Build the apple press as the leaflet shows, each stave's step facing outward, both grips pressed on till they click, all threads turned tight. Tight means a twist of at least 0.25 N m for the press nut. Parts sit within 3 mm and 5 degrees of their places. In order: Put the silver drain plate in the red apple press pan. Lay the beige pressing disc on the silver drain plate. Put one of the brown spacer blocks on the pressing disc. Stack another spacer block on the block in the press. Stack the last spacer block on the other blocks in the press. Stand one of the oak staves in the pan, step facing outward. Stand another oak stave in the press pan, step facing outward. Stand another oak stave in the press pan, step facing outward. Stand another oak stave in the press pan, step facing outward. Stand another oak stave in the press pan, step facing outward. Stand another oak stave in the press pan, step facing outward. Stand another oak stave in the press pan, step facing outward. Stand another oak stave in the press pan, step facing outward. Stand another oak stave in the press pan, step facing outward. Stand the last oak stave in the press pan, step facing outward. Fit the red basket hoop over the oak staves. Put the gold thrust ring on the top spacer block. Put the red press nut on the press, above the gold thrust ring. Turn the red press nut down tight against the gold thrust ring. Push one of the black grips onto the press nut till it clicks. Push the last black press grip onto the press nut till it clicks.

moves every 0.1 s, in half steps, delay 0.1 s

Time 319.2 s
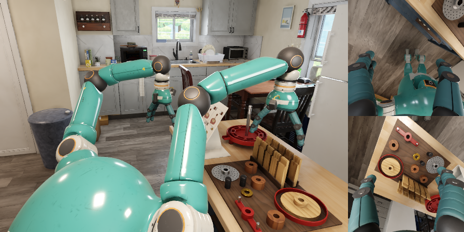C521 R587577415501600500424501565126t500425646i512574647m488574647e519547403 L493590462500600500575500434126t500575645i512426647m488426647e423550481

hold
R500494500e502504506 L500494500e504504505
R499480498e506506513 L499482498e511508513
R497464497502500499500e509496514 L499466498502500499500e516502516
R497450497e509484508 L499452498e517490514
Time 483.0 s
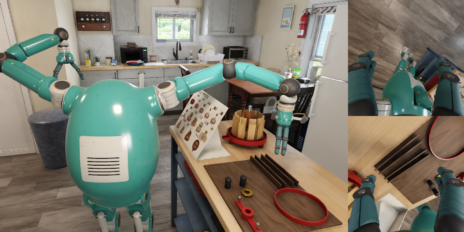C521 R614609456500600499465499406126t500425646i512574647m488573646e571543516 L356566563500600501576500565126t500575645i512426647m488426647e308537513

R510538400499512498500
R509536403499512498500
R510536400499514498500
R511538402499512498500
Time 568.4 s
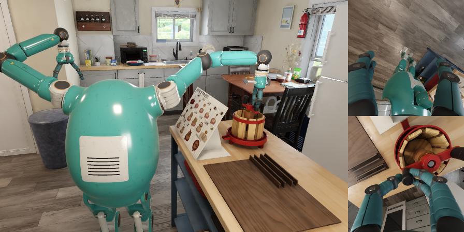C521 R610588526501600502515498599014t500486644i512516646m488516646e543539555 L356566563500600501576499565126t500575645i512426647m488426647e308537513

R501520502
R501518502
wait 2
R501512502
R501504502
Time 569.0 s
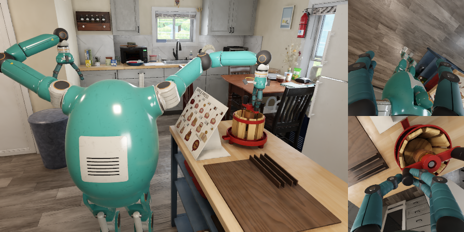C521 R611588526501600502515498599013t500486644i512515646m488516645e543539556 L356566563500600500576500565126t500575645i512426647m488426647e308537513

R501498502
R499494503
R499492503
hold
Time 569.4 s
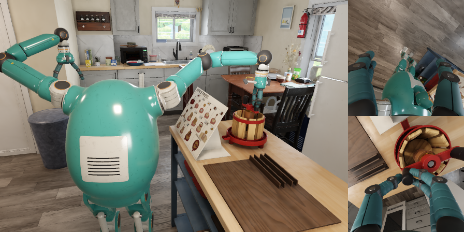C521 R611588526500600502515498599014t500485645i512515646m488516646e543539555 L356566563500600501576500565126t500575645i512426647m488426647e308537513

Rt500527485i500478490m500479491
hold
Rt500521490i500483493m500484494
R499494503t500507497i500494498m500494498
R499496503t500499500i500501500m500501500
R498498501t500498500i500502500m500502500
R500500500t500498500i500503500m500503500
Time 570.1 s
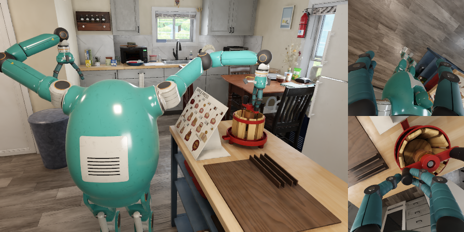C521 R611588526500600502515498599018t500483645i512516647m488517646e543539555 L356566563500600501576500565126t500575645i512426647m488426647e308537513

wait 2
Rm500499500
hold
R500498500t500497500i500504500m500502500
R500486500t500494500i500506500m500504500
R498470501i500505500m500505500
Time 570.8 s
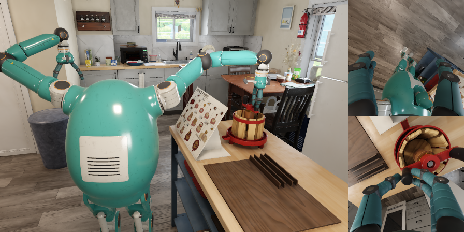C521 R611588526500600502515498599022t500480645i512519647m488519646e543539555 L356566563500600501576500565126t500575645i512426647m488426647e308537513

R497456499
R493448498t500496500i500503500m500504500
R475450493t500488500i500511500m500512500e481462493
R455456489i500511500e458450501
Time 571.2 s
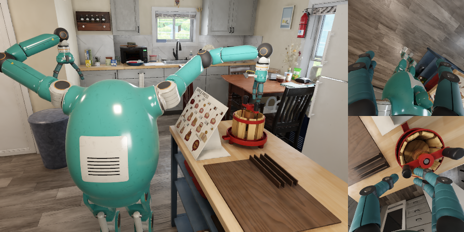C521 R610579526500600502515498599033t500475645i512524647m488524646e543535554 L356566563500600501576500565126t500575645i512426647m488426647e308537513

R436460485e450456508
R425464482
R423466482e442470514
R428470485501500502500e437460505
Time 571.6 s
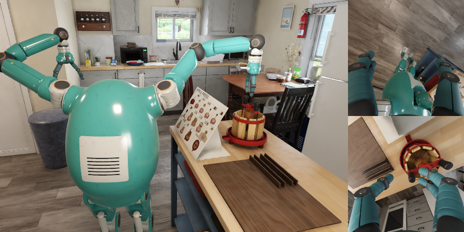C521 R597570522501600502515498599054t500464645i512535647m488535646e532526555 L356566563500600501576499565126t500575645i512426647m488426647e308536513

R443476487e451466499
R463482489
R482494495
hold
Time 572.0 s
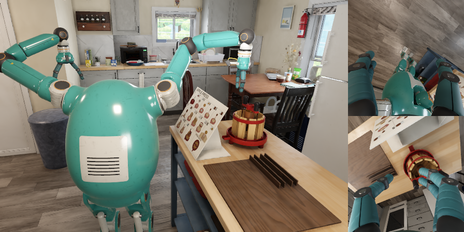C521 R584564519501600503515497599055t500464645i512535647m488535646e522520556 L356566563500600501576499565126t500575645i512426647m488426647e308537513

R500500500
hold
hold
hold
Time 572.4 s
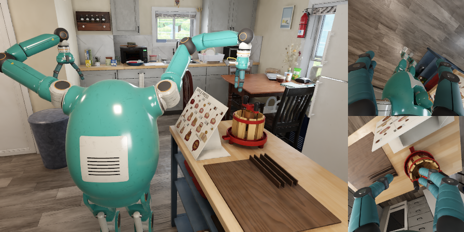C521 R584564519500600503515497599055t500464645i512535647m488535646e522520556 L356566563500600500576500565126t500575645i512426647m488426647e308537514

hold
hold
hold
hold
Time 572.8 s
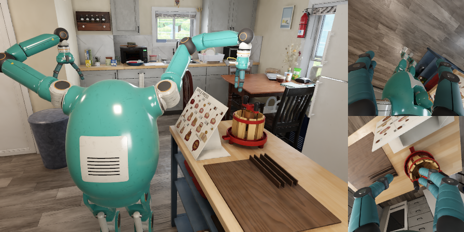C521 R584564519500600503515497599055t500464645i512535647m488535646e522520556 L356566563500600501576500565126t500575645i512426647m488426647e308537513

hold
hold
hold
hold
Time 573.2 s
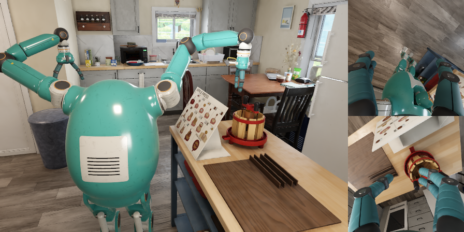C521 R584564519500600503515497599055t500464645i512535647m488535646e522520556 L356566563500600501576500565126t500575645i512426647m488426647e308537513

done
